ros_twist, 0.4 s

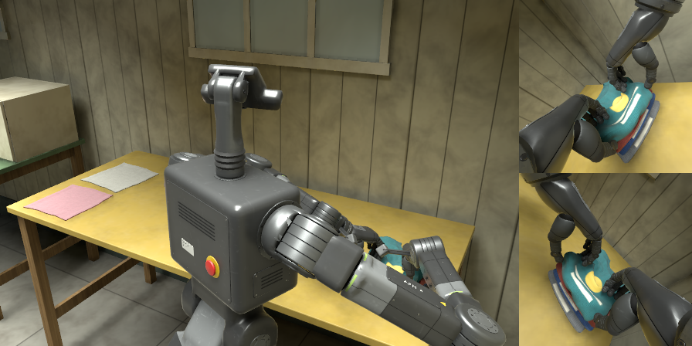R 481 -145 102, 17 15 -97, 73 64 23, 40, tips 15 19 124, 21 75 125, 4 75 125, -13 75 121, -28 77 109. L 453 -33 102, 21 -7 -98, -93 29 -22, 40, tips 15 -19 124, 21 -75 125, 4 -74 125, -13 -75 121, -27 -77 109. Base. Camera -546 -790 905, 57 72 -39, 78 -62 -2

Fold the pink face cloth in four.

right_twist: {linear: {x: -0.012, y: -0.010, z: 0.018}, angular: {x: 0.00, y: 0.00, z: 0.00}}
right_gripper: {position: 0.041}
right_thumb: {thumb_x: 0.000, thumb_y: 0.000, thumb_z: 0.000}
right_index: {index_x: 0.000, index_y: 0.000, index_z: 0.000}
right_middle: {middle_x: 0.000, middle_y: 0.000, middle_z: 0.000}
right_ring: {ring_x: 0.000, ring_y: 0.000, ring_z: 0.000}
right_little: {little_x: 0.000, little_y: 0.000, little_z: 0.000}
left_twist: {linear: {x: -0.016, y: 0.004, z: 0.016}, angular: {x: 0.00, y: 0.00, z: 0.00}}
left_gripper: {position: 0.040}
left_thumb: {thumb_x: 0.000, thumb_y: 0.000, thumb_z: 0.000}
left_index: {index_x: 0.000, index_y: 0.000, index_z: 0.000}
left_middle: {middle_x: 0.000, middle_y: 0.000, middle_z: 0.000}
left_ring: {ring_x: 0.000, ring_y: 0.000, ring_z: 0.000}
left_little: {little_x: 0.000, little_y: 0.000, little_z: 0.000}
cmd_vel: {linear: {x: 0.000, y: 0.000}, angular: {z: 0.000}}
